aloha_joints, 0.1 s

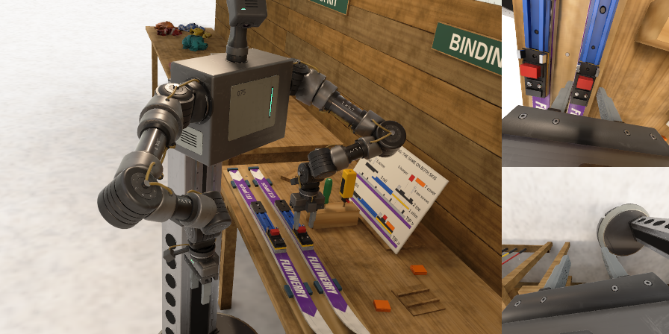R joints 77 56 -121 135 -63 -34 -89, 282 -340 953, 0 0 -100, -95 31 0, 58. L joints 70 19 -125 135 -72 -42 -7, 245 192 919, 0 0 -100, 53 85 0, 45. Torso joints 914. Base. Camera 1016 -1059 1836, -57 69 -44, 74 66 8
[1.223, 0.333, -2.188, 2.348, -1.260, -0.736, -0.125, 0.41, 1.346, 0.977, -2.117, 2.357, -1.097, -0.591, -1.559, 0.53, 0.914, 0.000, 0.000, 0.000]

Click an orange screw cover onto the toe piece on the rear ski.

[1.290, 0.421, -2.125, 2.302, -1.219, -0.623, -0.202, 0.45, 1.347, 0.973, -2.117, 2.357, -1.099, -0.591, -1.554, 0.53, 0.914, 0.000, 0.000, 0.000]
